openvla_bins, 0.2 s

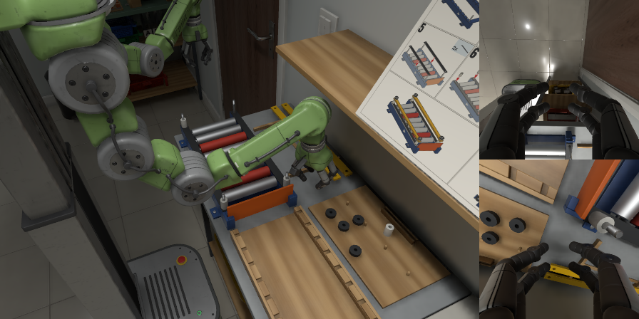R 212 50 987, 20 59 79, -74 -44 51, 31, tips 18 -23 146, 18 24 147, -18 23 147, -18 -23 146. L -163 -389 1381, 4 73 68, 92 -29 25, 31, tips 18 23 147, 18 -23 147, -18 -23 147, -18 23 147. Base. Camera 799, -5 -73 -68

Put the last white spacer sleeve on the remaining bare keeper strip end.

159 145 112 128 142 141 63 128 128 128 128 128 128 128 128 128 128 128 128 128 128 128 128 128 128 62 128 128 128 128 128 128 128 128 128 128 128 128 128 128 128
